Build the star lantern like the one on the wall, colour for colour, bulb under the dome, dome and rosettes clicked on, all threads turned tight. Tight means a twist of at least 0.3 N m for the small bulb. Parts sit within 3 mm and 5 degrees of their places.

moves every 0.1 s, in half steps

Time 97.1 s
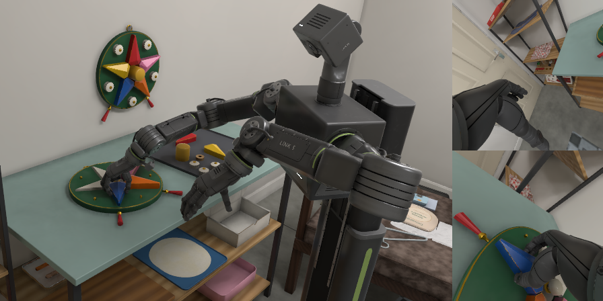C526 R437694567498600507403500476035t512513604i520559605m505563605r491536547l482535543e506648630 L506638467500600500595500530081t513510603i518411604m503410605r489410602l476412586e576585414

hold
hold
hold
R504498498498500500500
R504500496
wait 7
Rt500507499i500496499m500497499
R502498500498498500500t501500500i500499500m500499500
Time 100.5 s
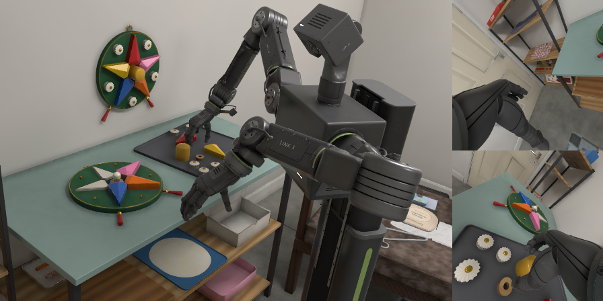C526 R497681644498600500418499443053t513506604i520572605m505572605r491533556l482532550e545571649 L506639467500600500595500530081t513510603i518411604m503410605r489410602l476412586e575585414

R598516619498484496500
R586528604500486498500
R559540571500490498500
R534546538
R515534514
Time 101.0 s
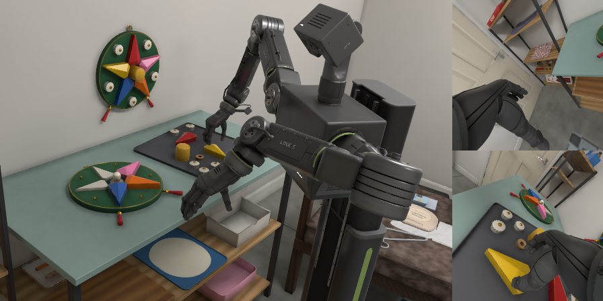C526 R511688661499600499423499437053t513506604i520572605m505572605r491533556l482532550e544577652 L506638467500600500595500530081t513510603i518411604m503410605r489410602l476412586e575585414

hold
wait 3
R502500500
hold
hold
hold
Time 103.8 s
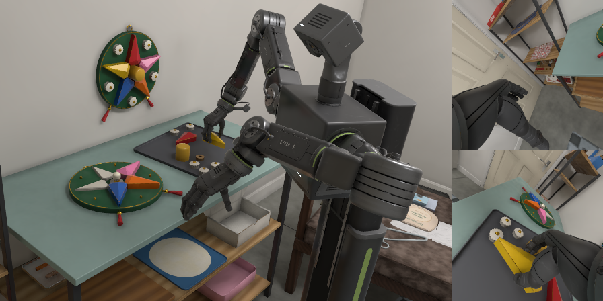C526 R507682653500600500424500435037t513513604i520560605m505564605r492533552l483533546e544573650 L506638467500600500595500530081t513510603i518411604m503410605r489410602l476412586e575585414

R429464370500502500500t501514498i500493499m500494499r500500498l500500498
R420484363500506500500r500500498
R414494364498514502500r500500498l500501498
R407498370498524502500r500501498
R398500377498538502500
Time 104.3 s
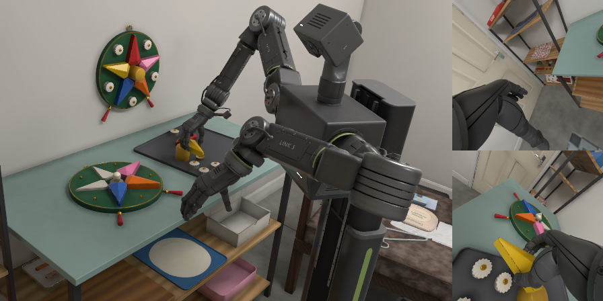C526 R488679624501600501418501443036t513513604i520560605m505564605r492534549l482534544e544571648 L506638467500600500595500530081t513510603i518411604m503410605r489410602l476412586e575585414

R392500382500550500500
R383498389500562500500
R372494396500572502500r500501499l500501499
R361494403500582504500
R365494411500586504500
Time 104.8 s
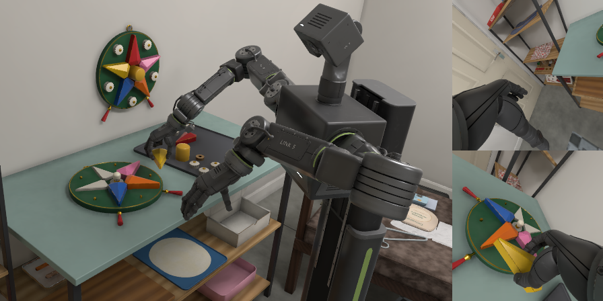C526 R461679601502600500400502491036t513513604i520560605m505564605r492535548l482535543e534607658 L506638467500600500595500530081t513510603i518411604m503410605r489410602l476412586e575585414

R393494428500574504500
R425494450502556504500
R447498464502542502500
R455500467500536502500m500493498r500501499e435536449
R455502467500534500500e429490450
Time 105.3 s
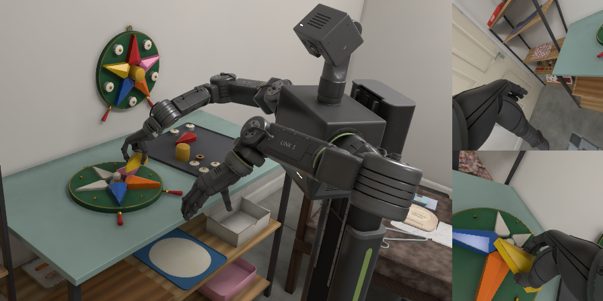C526 R445679591501600499405501531036t513513604i520560605m505564605r492536547l482535543e514629646 L506638467500600500595500530081t513510603i518411604m503410605r489410602l476412586e576585414

R451500469500536500500e419446445
R439500465500544500500e407416428
R428498462502554502500e400410403
R418496461504560502500e402416379 Le500500500
R410504456504566502500e409440356 Le500500500
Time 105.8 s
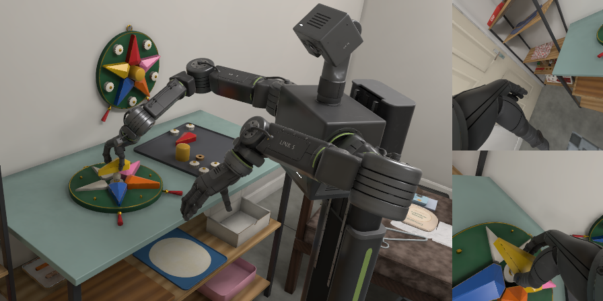C526 R429680582501600499423501564036t513513604i520560605m505564605r492536547l482535543e494614628 L506638467500600500595500530081t513510603i518411604m503410605r489410602l476412586e576585414

R405516450502568502500e417474332
R422530454502556502500e442496349
R455542469500534502500e465510392
R483538486
hold
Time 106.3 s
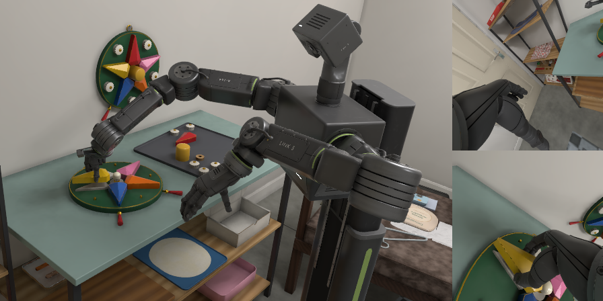C526 R416687575500600500447500585036t513513604i520560605m505564605r492536547l482535543e482612602 L506639467500600500595500530081t513510603i518411604m503410605r489410602l476412586e576585414

R504508500500500500500
hold
hold
hold
R502498500t502514498i499494499
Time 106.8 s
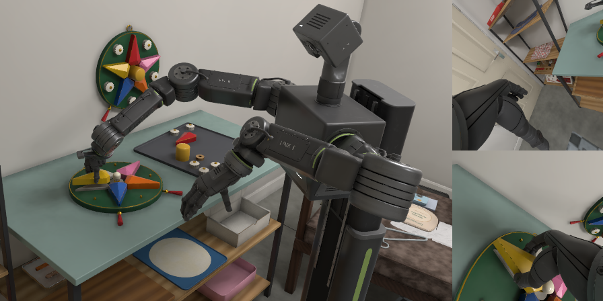C526 R417688575500600500447500585036t513513604i520560605m505564605r492536547l482535543e482612601 L506639467500600500595500530081t513510603i518411604m503410605r489410602l476412586e576585414

hold
hold
R502506502500500498500
R502516504
R502524504
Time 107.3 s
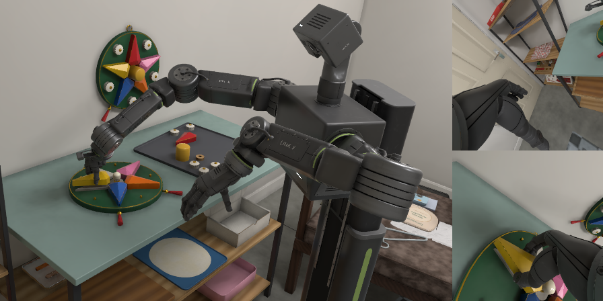C526 R417690575501600500447501585036t514513605i520560605m505564605r492536547l482535543e482613600 L506638467500600500595500530081t513510603i518411604m503410605r489410602l476412586e576585414

R502526502500500498500
R502524502
R502522500
R502514500
hold
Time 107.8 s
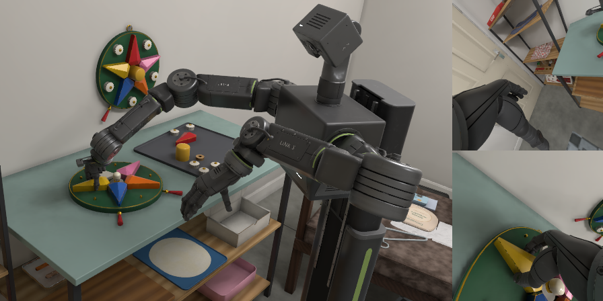C526 R416694575502600500447501585036t513513604i520560605m505564605r492536547l482535543e482617599 L506638467500600500595500530081t513510603i518411604m503410605r489410602l476412586e576585414

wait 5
Rt501507499i499496499m500497499
R502500500500498500500t500499500i500499500m500499500
Ri500501500m500501500
R502496500t500498500i500502500m500501500
R502480500t500498500i500502500m500502500
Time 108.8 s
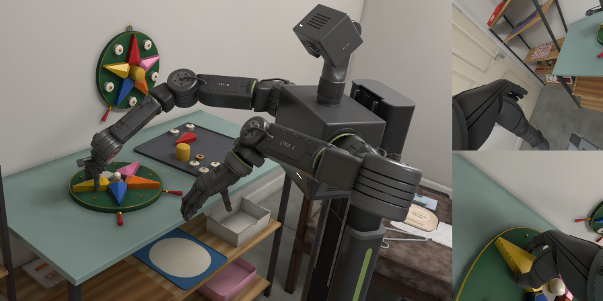C526 R416694575502600500446501584040t513511605i520562605m505566605r492536547l482535543e482617599 L506638467500600500595500530081t513510603i518411604m503410605r489410602l476412586e576585414

R504460504t500497500i500503500m500503500
R509440527500496500500t500494500i500510500m500507500r500499503l500499503e510458537
R516430558500488500500t500499500i500505500m500502500
R524440597500478500500t500498500i500506500m500503500r500498506l501498505
R531458630500470500500i500502500r500500504l500499503
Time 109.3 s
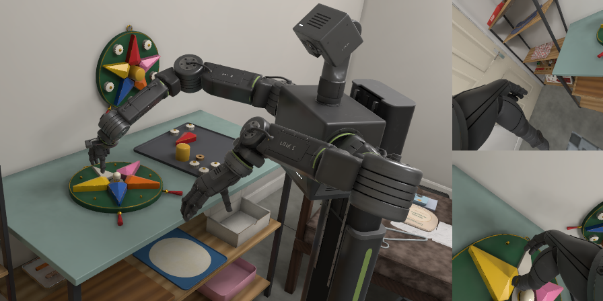C526 R419682587501600501439500579050t513507605i520570605m505571605r492534551l482533547e485608611 L506639467500600500595500530081t513510603i518411604m503410605r489410602l476412586e576585414

R533480648500462500500m500501500r500500502l500500502e574482639
R532492652500460500500t499500500r500500502l500500501e586502634
R534498652500460500500l500500501e601526629
R536498653500464500500t500501500r500499503l501499502
R540498653500468502500t500501500m500499500r500500502l500500501
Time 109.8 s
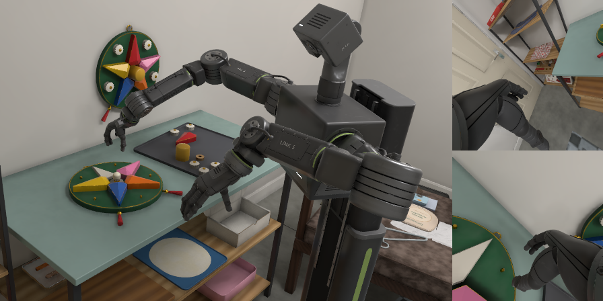C526 R426680621501600501418501557051t513507605i520571605m505572605r492534555l482533549e505610641 L506638467500600500595500530081t513510603i518411604m503410605r489410602l476412586e576585414

R542498651500472502500l501500501
R549498650500480500500t500506500i500498500m500497500r500500499
R555498647500488500500t500501500i500501500m499500500r499500500
R563498643500498500500i500499500m500499500
R572500640500506502500r500500501
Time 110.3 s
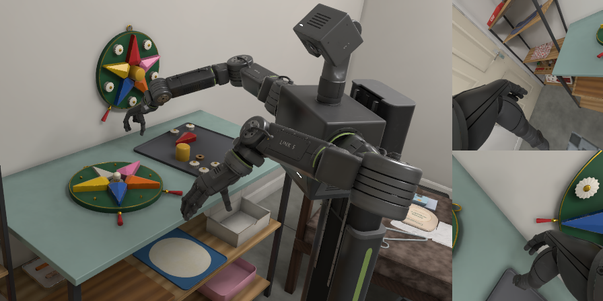C526 R437680654501600500412501548048t513509605i520571606m505570605r491534555l482533550e527615656 L506638467500600500595500530081t513510603i518411604m503410605r489410602l476412586e576585414

R578500637502516500500e588530525
R585498632502524500500e582528521
R589498626500534500500i500499500e579528514
R596498623500540500500i499500500
R600500621500546500500t500501500i500499500
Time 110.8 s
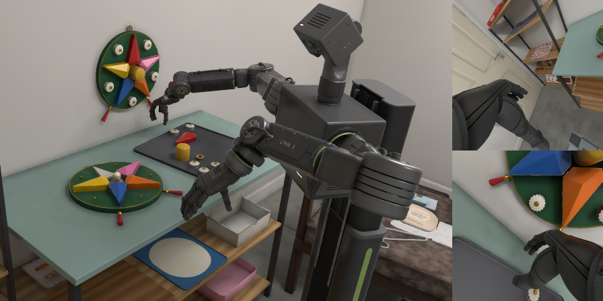C526 R456680684500600500425500566048t512509605i520570605m505570605r492534556l482533550e546621661 L506638467500600500595500530081t513510603i518411604m503410605r489410602l476412586e576585414

R602498619502550500500
R604500618502554500500t500506500i500498500m500497500r500500499
R602504615502554500500t500501500i500499500m500499500e540512500
R593516606500548500500e526516499
R579530591500538500500t500498500
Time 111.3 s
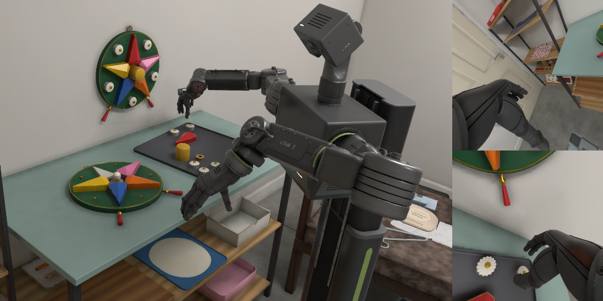C526 R478682710500600499456501590045t512511605i520568606m505568605r492534555l482533550e558624661 L506638467500600500595500530081t513510603i518411604m503410605r489410602l476412586e575585414

R552540560502524500500
R525542531502512500500
R509530511
hold
R502502498
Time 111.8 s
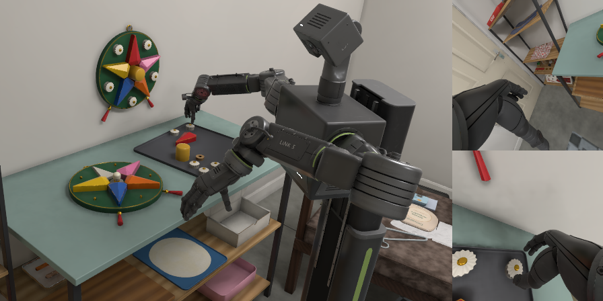C526 R483690716500600500463500593045t512510605i520568606m505569605r492534555l482533550e557625661 L506638467500600500595500530081t513510603i518411604m503410605r489410602l476412586e576585414

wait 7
R502496496
hold
hold
R502498498
hold
R502500500
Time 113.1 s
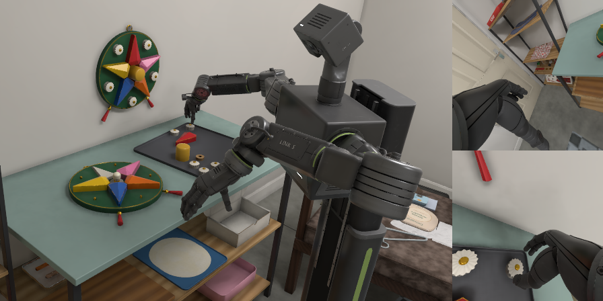C526 R483690715500600500463500593045t512510605i520568606m505569605r492534555l482533550e557625661 L506638467500600500595500530081t513510603i518411604m503410605r489410602l476412586e575585414

R504512500
R506526501
R506536501
R504536498
R505524494
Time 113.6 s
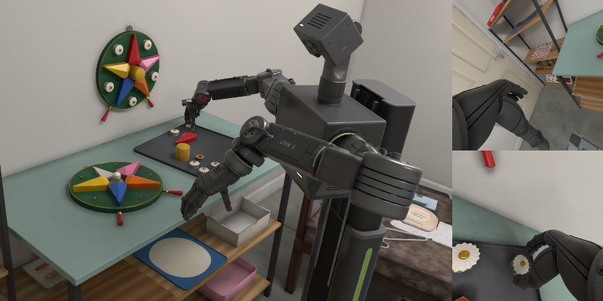C526 R483696716500600500463500593045t512510605i520568606m505569605r492534555l482533550e556626661 L506638467500600500595500530081t513510603i518411604m503410605r489410602l476412586e575585414

R505510492
R507500489
R508498485
R508498485
R507498487
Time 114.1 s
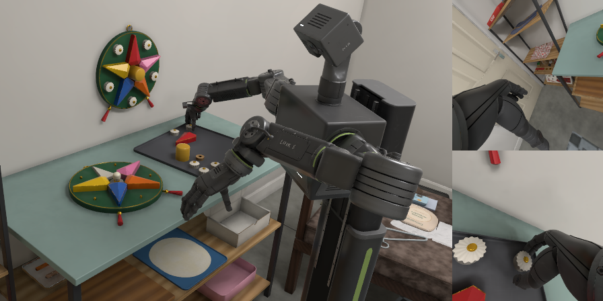C526 R484697713500600500463500593045t512510605i520568606m505569605r492534555l482533550e557626661 L506638467500600500595500530081t513510603i518411604m503410605r489410602l476412586e575585414

R505500492
R502500498
hold
R502500500t500503500i500497500m500497500
Rt500505500i500495500m500495500
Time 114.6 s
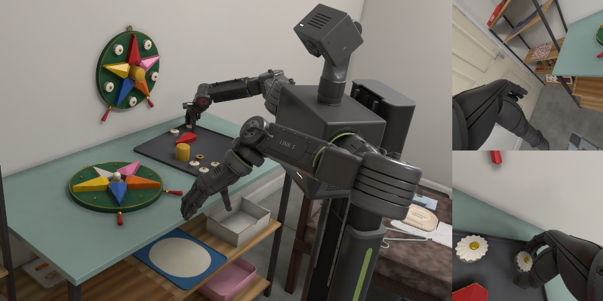C526 R484698713500600500463500593043t512512605i520567606m505567605r492534555l482533550e557626661 L506638467500600500595500530081t513510603i518411604m503410605r489410602l476412586e575585414

R502498500i500495500m500495500
Rt500505500i500495500m500495500
Rt500504500i500495500m500495500
Rt500504500i500494500m500495500
Rt500506499i500497499m500498499
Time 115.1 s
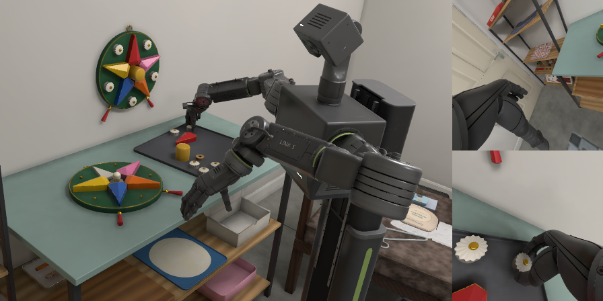C526 R484698713500600500463500593033t512515605i520561606m505561606r492534555l482533550e557626661 L506638467500600500595500530081t513510603i518411604m503410605r489410602l476412586e575585414

Rt502519495i499492498m500493497r500500498l500500499
Rt503531489i498486496m499487495l500500498
Rt504533487i498483495m499485494r500500497
R502494498t504533488i498481495m499483494l501500498
R502478498r500500498l501500498
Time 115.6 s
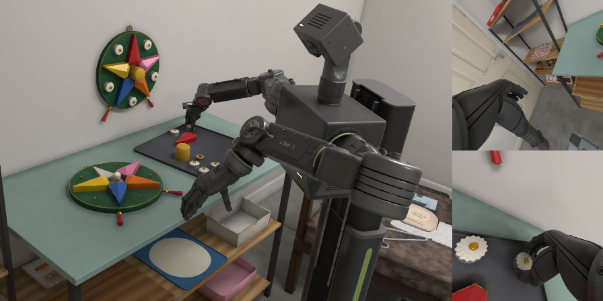C526 R484697713500600500463500593030t513518604i520561605m504561605r492534552l483533547e557626661 L506638467500600500595500530081t513510603i518411604m503410605r489410602l476412586e575585414

R502458496r500500498
R494430485500496500500r500500498l500500498e522494500
R481412466500490500500e522492500
R459418431500480500500t503533487r500500498l500500498e512490501
R438436399500470500500e498490502
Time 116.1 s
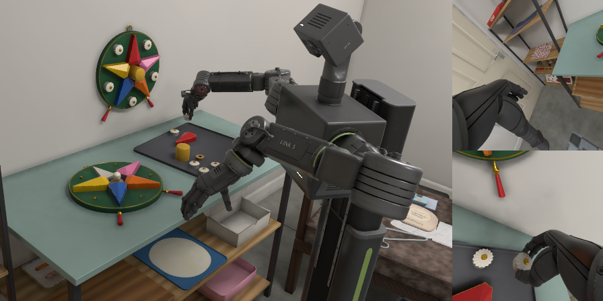C526 R480682705500600500456500590030t512518604i520560605m504560605r492533549l482533545e561624661 L506638467500600500595500530081t513510603i518411604m503410605r489410602l476412586e576585414

R423464375500462500500e482490502
R416482366500458500500e466490502
R416494364500458500500t504533487r499501499l500501499e456490501
R416498362500458500500e442488500
R416498362498458500500e434488497
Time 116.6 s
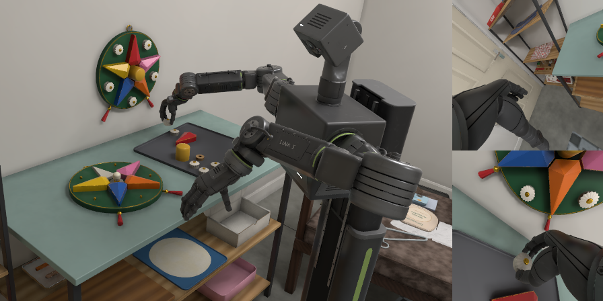C526 R461679676500600501430499572029t512518604i520560605m504560605r491534548l482534543e554622661 L506638467500600500595500530081t513510603i518411604m503410605r489410602l476412586e575585414

R414498362498456500500
R416498362498456500500r500501499l500501499
R416498362498458502500
R416498362498458502500
R416498364500458502500
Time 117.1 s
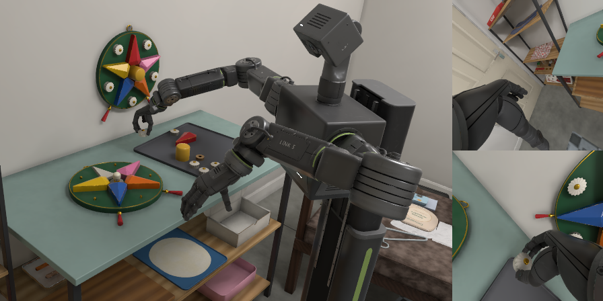C526 R441679646500600500411500545029t512518604i520560605m504560605r491535547l482535543e535617659 L506638467500600500595500530081t513510603i518411604m503410605r489410602l476412586e575585414

R416500364500458500500
R418504367500458500500
R425516375498462500500
R437528395498466502500e412488440
R459540429498478502500
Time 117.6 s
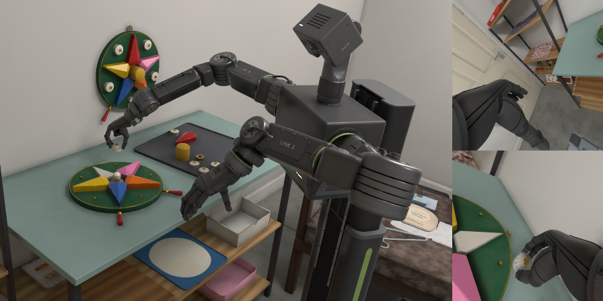C526 R425683619501600500402501517029t512518604i520560605m504560605r491535547l482535543e513612648 L506638467500600500595500530081t513510603i518411604m503410605r489410602l476412586e576585414

R480542464500488502500
R495532487
R500516498
hold
hold
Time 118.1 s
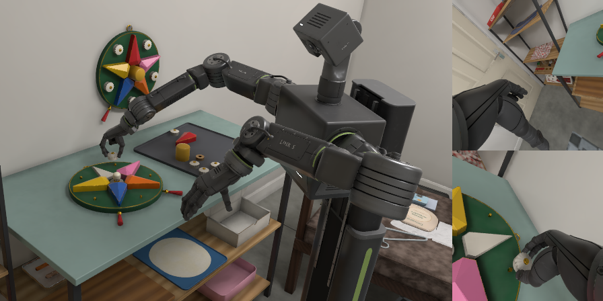C526 R423688616500600500401500514029t512518604i520560605m504560605r491535547l482535543e508613644 L506638467500600500595500530081t513510603i518411604m503410605r489410602l476412586e576585414

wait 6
R502496500
hold
R502498500
hold
Rt505533487i497481494r500501500
hold
R506500497
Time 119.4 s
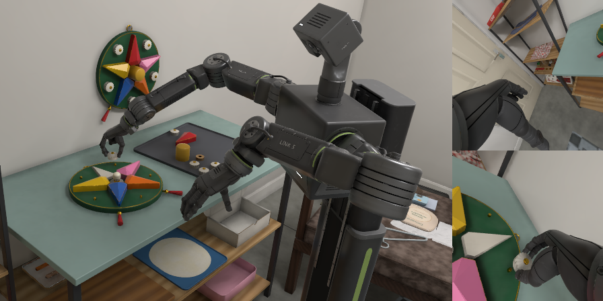C526 R423688616500600500401500514030t513518604i519560605m504560605r492536547l482535542e508613644 L506638467500600500595500530081t513510603i518411604m503410605r489410602l476412586e576585414

R509504493
R513508491
R513510489
R513510491
R511512493
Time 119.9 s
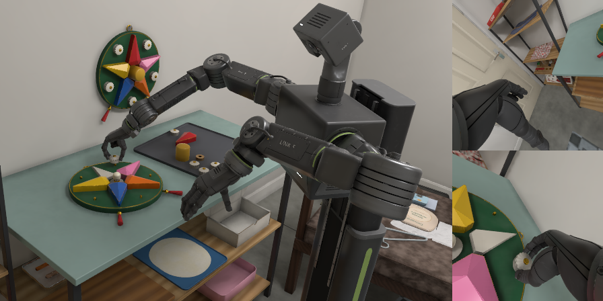C526 R425690614500600500401500515030t513518604i519561605m504560605r492536547l482535542e508614644 L506638467500600500595500530081t513510603i518411604m503410605r489410602l476412586e576585414

R509516495
R504518496
R502516498
R502512500t502533487m501485495
R502510500
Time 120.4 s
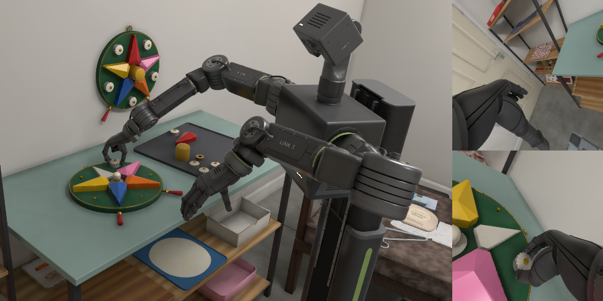C526 R425694614500600500401500514030t513518604i519560605m505560605r492536547l482535542e507615643 L506638467500600500595500530081t513510603i518411604m503410605r489410602l476412586e576585414

R502508500
R502510500
R502512500
R502512500
hold
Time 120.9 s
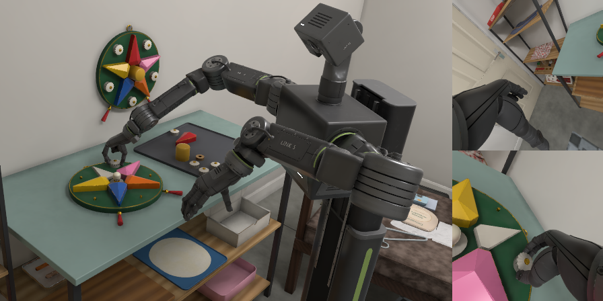C526 R425695614499600500401499515029t511518604i519560605m506561605r492536547l482535542e507615643 L506638467500600500595500530081t513510603i518411604m503410605r489410602l476412586e575585414

R502504500
R502498500
hold
R504498500
hold
hold
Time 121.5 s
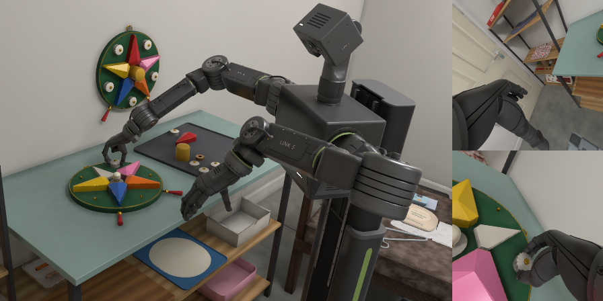C526 R425694614500600500401500515030t511518604i519560605m506561605r492536547l482535542e507615643 L506638467500600500595500530081t513510603i518411604m503410605r489410602l476412586e576585414

Rt505533487
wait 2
Rt502518496i499490498m500492498
Rt499500500i500499500m500499500
Rt500499500i500501500m500501500
R502500500500498500500t500499500i500501500m500501500
Rt500498500i499502500m500502500
R502496500t500498500i499502500m500502500
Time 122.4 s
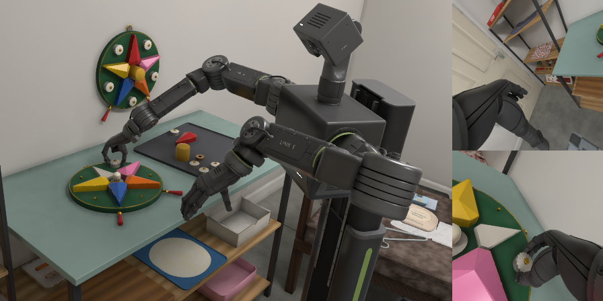C526 R425694614500600500401500514036t511515604i519563606m506564606r492536547l482535542e507615644 L506638467500600500595500530081t513510603i518411604m503410605r489410602l476412586e576585414

R502482500t501491500i500508500m500508500r500500502l500499503
R504462502500502500500t501494500m500506500r500499503
R512442519500508500500t501496500i501504500m500503500r500498506l500498505
R526432541500520500500i500499500l500499503
R542440577500534500500t500501500r500500503l500500503
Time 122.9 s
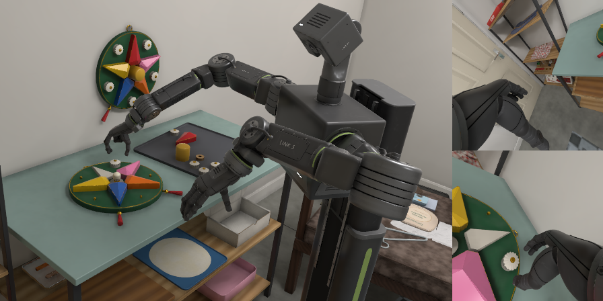C526 R428684618500600500402500521047t512509605i520569606m506569606r492534553l481533547e512613647 L506638467500600500595500530081t513510603i518411604m503410605r489410602l476412586e576585414

R555458604500548500500i500499500r500500502l501500501
R565478624500556500500r500500502l501500501
R569490630500558500500l500500501
R571498632500560500500l500500501
R571500632500560500500r500500501l500500501
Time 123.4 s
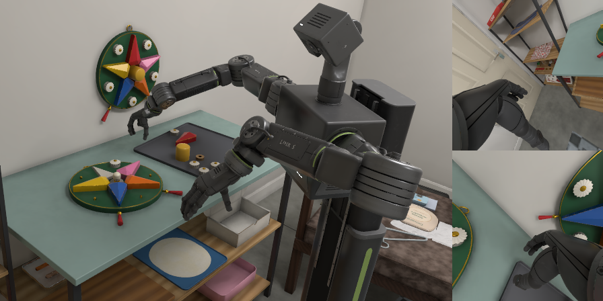C526 R442680646500600499420500560046t512510605i520568606m506569606r492534555l482533549e529615656 L506638467500600500595500530081t513510603i518411604m503410605r489410602l476412586e576585414

R571500632500560498500
R573498632502560498500e555516514
R573498632502560498500
R571500630502560500500
R571502632500560500500
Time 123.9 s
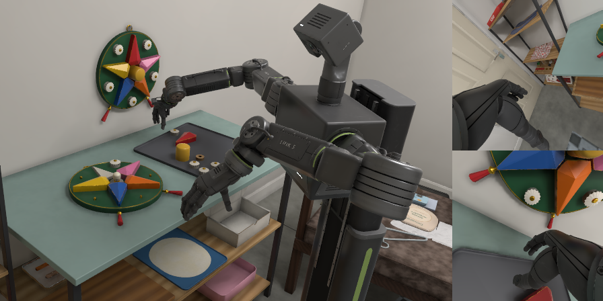C526 R457681676500600499455500589046t512510605i520569606m506569606r492534556l482533550e541618660 L506638467500600500595500530081t513510603i518411604m503410605r489410602l476412586e576585414

R569508630500560500500
R564518617502554500500
R554530598502544500500
R535540564502530498500
R519542532
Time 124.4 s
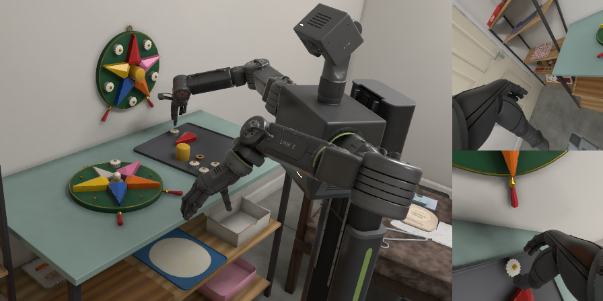C526 R468687697500600499487501599046t512510605i520569606m506569606r492534556l482533550e543618661 L506638467500600500595500530081t513510603i518411604m503410605r489410602l476412586e576585414

R507530509
hold
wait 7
R502498498
hold
hold
